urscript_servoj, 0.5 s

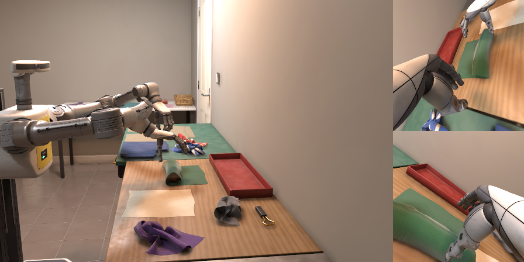R joints 93 43 -75 99 -133 76 -99, 696 -17 112, 29 0 -96, 96 2 29, 101, tips 9 -8 134, 25 109 135, 6 110 135, -11 111 131. L joints 66 70 -41 108 94 -72 3, 655 263 174, 0 0 -100, -65 76 0, 31, tips 15 -27 134, 25 -74 135, 7 -74 135, -11 -74 131. Torso joints 554. Base. Camera 622 -1627 571, 11 97 -21, 99 -11 1
servoj([1.6283, 0.7485, -1.3145, 1.7200, -2.3187, 1.3280, -1.7304]) # right
rq_move(6) # right
set_thumb([0.009, -0.008, 0.134]) # right
set_index([0.025, 0.109, 0.135]) # right
set_middle([0.006, 0.110, 0.135]) # right
set_ring([-0.011, 0.111, 0.131]) # right
servoj([1.1531, 1.2279, -0.7080, 1.8803, 1.6492, -1.2584, 0.0448]) # left
rq_move(179) # left
set_thumb([0.015, -0.027, 0.134]) # left
set_index([0.025, -0.074, 0.135]) # left
set_middle([0.007, -0.074, 0.135]) # left
set_ring([-0.011, -0.074, 0.131]) # left
set_torso([0.554])
set_base([0.000, 0.000, 0.0000])

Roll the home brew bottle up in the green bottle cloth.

servoj([1.5849, 0.7186, -1.3574, 1.8171, -2.5323, 1.3656, -1.5727]) # right
rq_move(70) # right
set_thumb([0.010, 0.011, 0.135]) # right
set_index([0.025, 0.096, 0.136]) # right
set_middle([0.006, 0.100, 0.135]) # right
set_ring([-0.011, 0.102, 0.131]) # right
set_index([0.025, -0.074, 0.136]) # left
set_base([0.000, 0.000, -0.0002])
